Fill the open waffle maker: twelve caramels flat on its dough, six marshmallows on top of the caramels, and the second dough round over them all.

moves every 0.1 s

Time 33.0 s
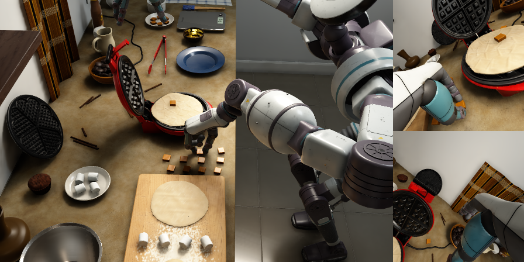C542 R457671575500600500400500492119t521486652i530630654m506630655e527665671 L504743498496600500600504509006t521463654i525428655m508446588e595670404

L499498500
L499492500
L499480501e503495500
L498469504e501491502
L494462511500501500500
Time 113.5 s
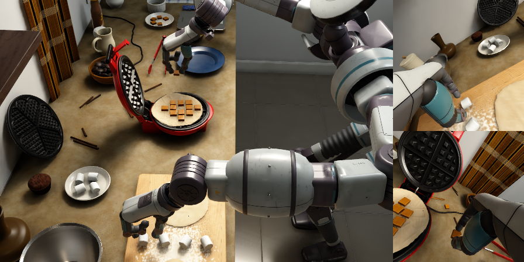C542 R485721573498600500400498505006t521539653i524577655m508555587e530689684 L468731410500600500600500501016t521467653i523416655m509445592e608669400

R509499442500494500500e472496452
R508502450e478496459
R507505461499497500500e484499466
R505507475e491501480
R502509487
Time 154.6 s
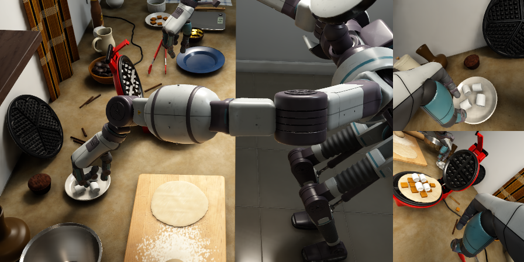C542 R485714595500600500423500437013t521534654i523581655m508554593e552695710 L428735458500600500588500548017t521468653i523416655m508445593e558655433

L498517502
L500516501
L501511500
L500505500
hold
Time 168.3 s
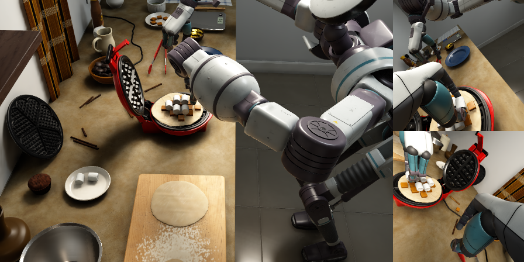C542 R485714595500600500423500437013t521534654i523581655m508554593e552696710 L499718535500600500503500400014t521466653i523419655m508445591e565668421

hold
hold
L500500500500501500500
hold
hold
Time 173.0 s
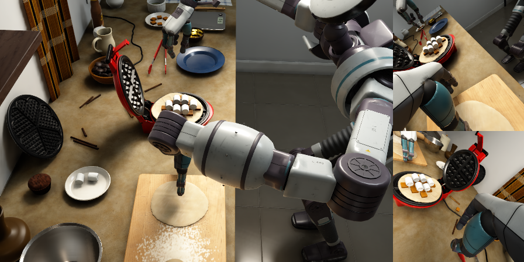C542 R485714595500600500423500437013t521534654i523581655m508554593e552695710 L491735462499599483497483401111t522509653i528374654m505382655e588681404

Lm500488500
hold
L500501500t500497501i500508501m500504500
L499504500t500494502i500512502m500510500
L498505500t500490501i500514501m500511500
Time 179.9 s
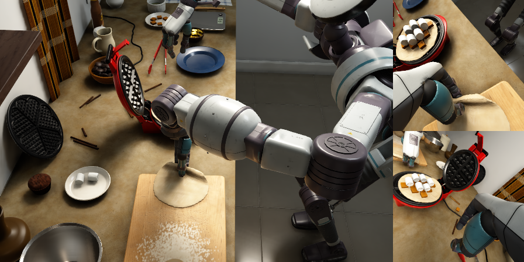C542 R485714595500600500423500437013t521534654i523581655m508554593e552695710 L491741473498588453496453412002t522455651i529435653m506430652e576673412

L500496499t501487496i500510497m500503500e500504499
L499492498t502486495i500510496e501501499
L499489496t502485496i500511496m500504500
L500487495t502483495i499512495m500504499
L501484494t502482494i499513495m500504498
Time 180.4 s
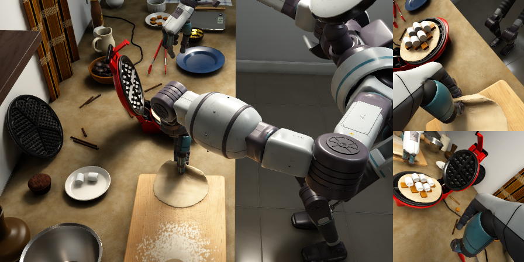C542 R485714595500600500423500437013t521534654i523581655m508554593e552695710 L490737472498588453496453412000t522453651i530435654m506433653e577672412

L500482493t502481493i499515494m500505498
L499482493t503480493i500516494m500505498
L499485494
L500491496i499516493m500505498
Lt502479492i498517493
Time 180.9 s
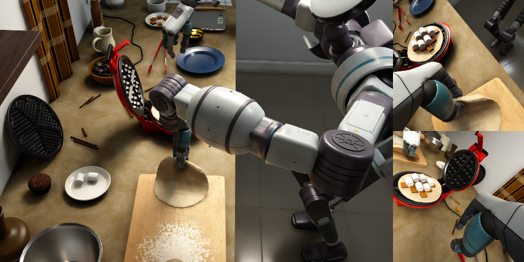C542 R485714595500600500423500437013t521534654i523581655m508554593e552695710 L490729469498588453496453412000t522453652i531435654m506435652e579669411

L500500500t502478492
hold
Lm500504499
Li500518493m500505499
L501493500t503477491
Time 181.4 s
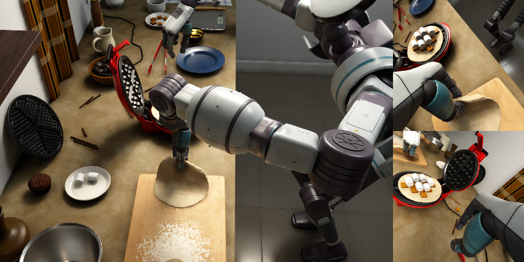C542 R485714595500600500423500437013t521534654i523581655m508554593e552695710 L490729469498588453496453412000t522453652i530435654m506436652e579669411

L500481500i499519493m501505498
L500467500502500500500t502476491m501505498e502493501
L500456500504499500500e503492501
L500448499506499500500t502475490m500505498
L500443501508499500500t502474490i496517492
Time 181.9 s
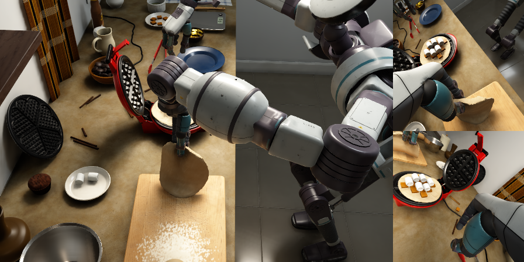C542 R485715595500600500423500437013t521534654i523581655m508554593e552696710 L490715469498590457497456410000t522454653i533438655m506437653e580665412

L500442507511498499500
L500445515512498499500
L499453526512498499500i491513494m501505498e493490508
L499462538512498500500e490493509
L499474547512498500500i493515494
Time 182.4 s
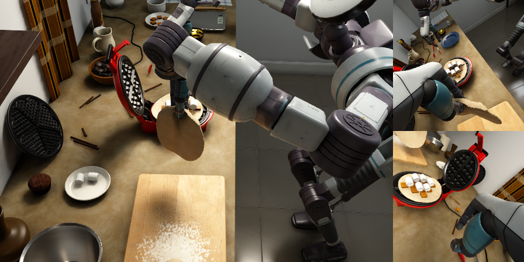C542 R485714595500600501423500437013t521534654i523581655m508554593e552695710 L490686480500597477499477403000t519452652i530438655m506437653e578659416

L500482552512498500500i498518492
L500489555512499500500
L500494556512499500500t505474490m500506497
L500499551510499500500i494516493e487502508
L500501543507499500500e488503507
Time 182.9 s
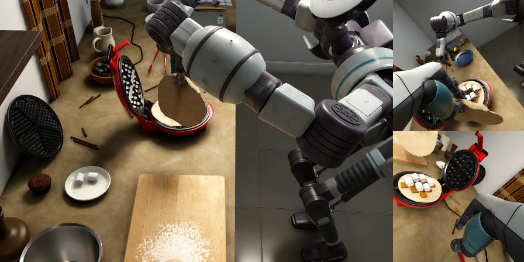C542 R485714595500600500423500437013t521534654i523581655m508554593e552696710 L490680508501600496502496400000t521453653i535440654m506438653e572656421

L499502532505499500500
L500501523m501506497
L500506513
L500513505
L500520501
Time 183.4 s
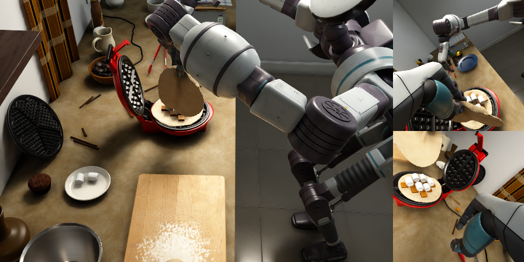C542 R485714595500600500423500437013t521534654i523581655m508554593e552695710 L490683519501600500502500400000t520453653i534440654m506438653e569657423

L500523500
L500522501
L500520504
L500519510
L500517517
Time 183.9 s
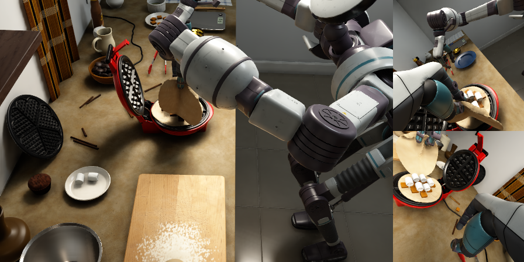C542 R485714595500600500423500437013t521534654i523581655m508554593e552695710 L490694520501600501503501400000t520453653i534440654m507438653e568661422

L499515525500500501500
L499513530e486501511
L499512533e483501514
L500513537
L500517536
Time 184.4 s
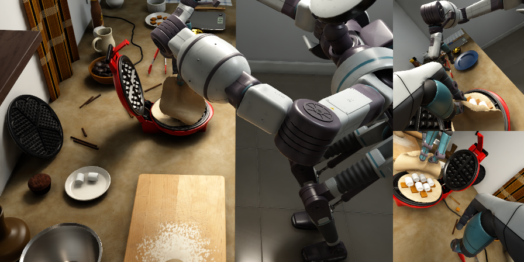C542 R485715595500600501423500437013t521534654i523581655m508554593e552695710 L490701536500600500503500400000t520453653i534440654m507438653e561661428

L500521533
L499525527
L499527521
L500526515
L500524509
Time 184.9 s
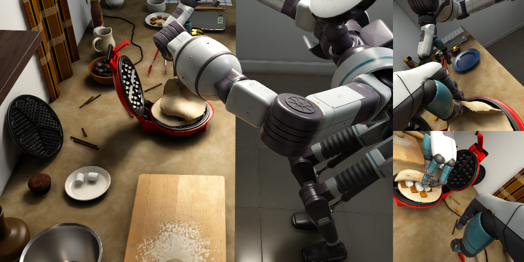C542 R485714595500600500423500437013t521534654i523581655m508554593e552695710 L489712548500600500503500400000t520453653i534440654m507438653e554662434

L500517505
L500508502
hold
hold
hold
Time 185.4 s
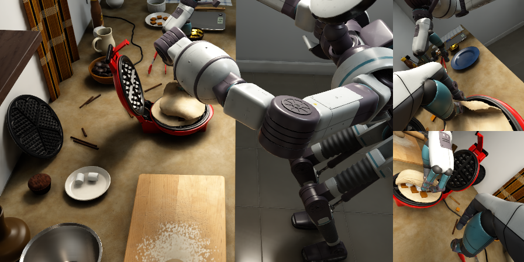C542 R485714595500600500423500437013t521534654i523581655m508554593e552695710 L489718550500600501503501400000t520453653i534440654m507438653e553664434

hold
hold
hold
hold
hold
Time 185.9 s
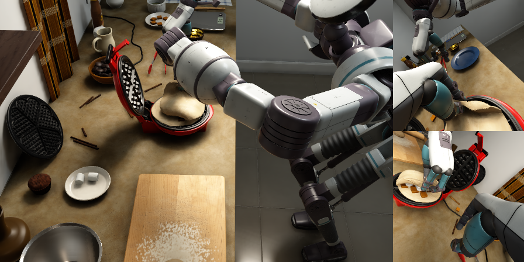C542 R485714595500600500423500437013t521534654i523581655m508554593e552695710 L489718550500600501503501400000t520453653i534440654m507438653e553664434

Lt504475491i495514494m500505498
Lt503485495i495506497m500499499
Lt502499499i496492501m499491501
Lt501506500i497487500m500487501
Lt504506500i499482501m500487501
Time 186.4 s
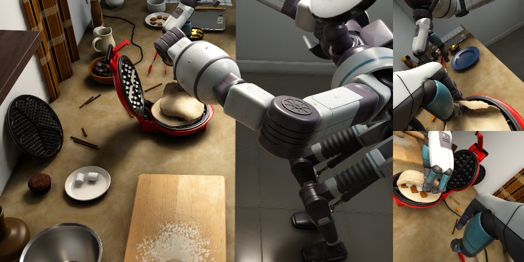C542 R485714595500600500423500437013t521534654i523581655m508554593e552695710 L489718550500600501503501400000t518454653i530439654m506433653e553664434

Lt504506501i499480500m500494501
Lt501502500i499492499
Li500501499
L500500503t499502500i500502500m500498500
L500500509t499504500i500499500m500496499
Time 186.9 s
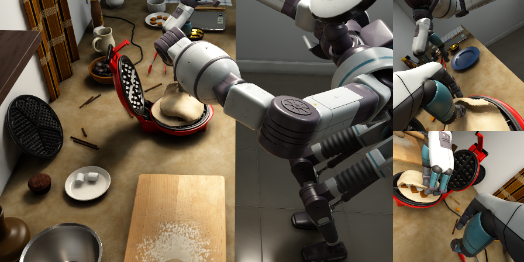C542 R485714595500600500423500437013t521534654i523581655m508554593e552695710 L489718551500600501503501400016t522459653i530423654m506424655e553664434

L500500516
L499498522t500506500i500495500m500495500
L499493522t500502500i500498500m500498500
L500483514t500505500i500495500m500495500
L502472501500496500500t500507500i500494500m500493500e505489500
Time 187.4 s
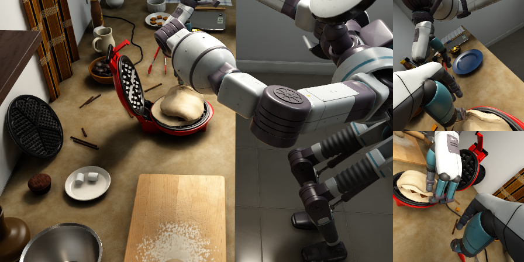C542 R485715595500600500423500437013t521534654i523581655m508554593e552695710 L489715560500600500502500400027t521465653i530418654m506418654e549660440

L505463490500489500500t500509500i500491500m500491500
L510462480500482500500t500507500
L516466469500477500500
L521474461500473500500
L522481457500471500500
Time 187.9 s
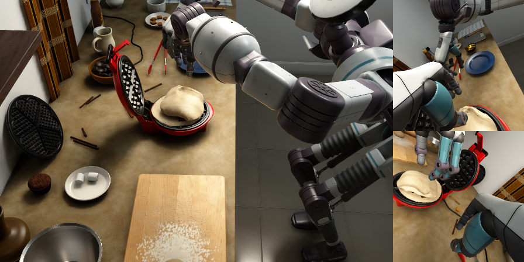C542 R485715595500600500423500437013t521534654i523581655m508554593e552696710 L495698548500600500535500406044t521474653i530410654m506409654e566648430

L522486455500470500500
L522489455500470500500e554490470
L522491455500470500500e552496472
L523493454500471500500
L522495456499474499500
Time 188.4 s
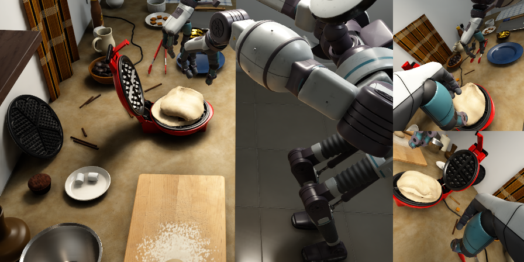C542 R485715595500600500423500437013t521534654i523581655m508554593e552696710 L507693525500600501578501437045t521474653i530410654m506409654e594644414

L519496461499479499500
L515497468499484500500
L511499476499490500500
L507500485499494499500
L503500493
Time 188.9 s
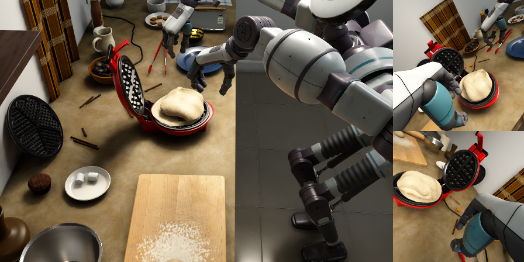C542 R485714595500600500423500437013t521534654i523581655m508554593e552696710 L514692510500600501591501459045t521474653i530410654m506409654e608648407

hold
hold
hold
hold
hold
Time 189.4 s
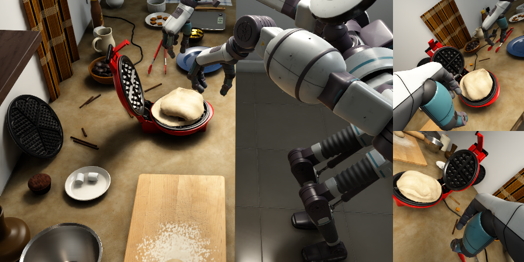C542 R485714595500600500423500437013t521534654i523581655m508554593e552696710 L514691509500600501592500460045t521474653i530410654m506409654e608648407

hold
hold
hold
hold
hold
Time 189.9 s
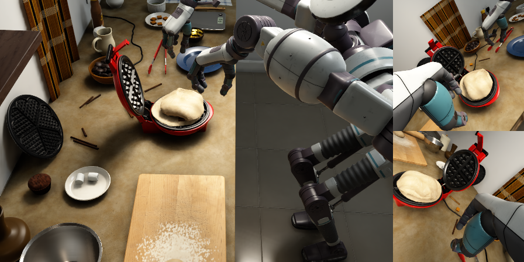C542 R485714595500600500423500437013t521534654i523581655m508554593e552696710 L514691509500600501592500460045t521474653i530410654m506409654e608648407

hold
hold
hold
hold
hold
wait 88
done
